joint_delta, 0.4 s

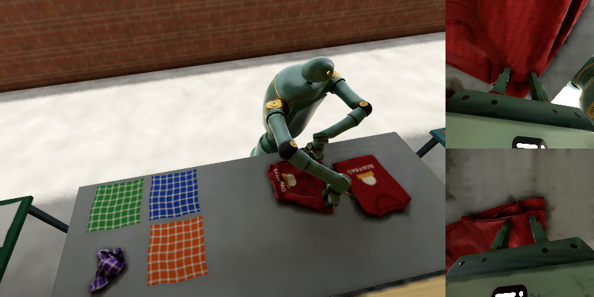R joints 114 36 -121 75 -99 82 -34, 609 -282 825, 0 -2 -100, 71 -71 1, 40. L joints 108 -14 -105 88 121 -88 21, 374 -139 828, 0 1 -100, -96 27 0, 40. Torso joints 221. Base. Camera 729 -994 1955, -53 33 -78, 57 82 -4

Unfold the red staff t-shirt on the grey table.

R494499501499499495506500 L494499497497495503498500 B500500500
